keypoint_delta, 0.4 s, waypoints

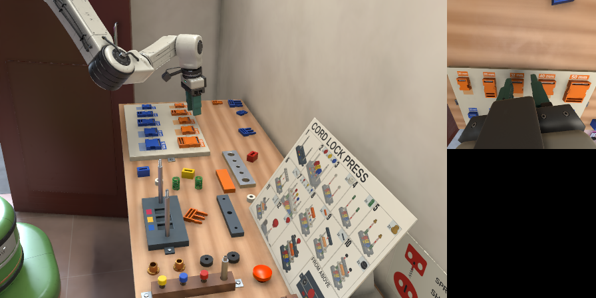R -69 612 1426, 8 100 1, 45 -3 -89, 39. Base. Camera 681, 3 47 88, 100 -6 0

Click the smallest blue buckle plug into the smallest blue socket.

R607502582510498505527495516 B500500500
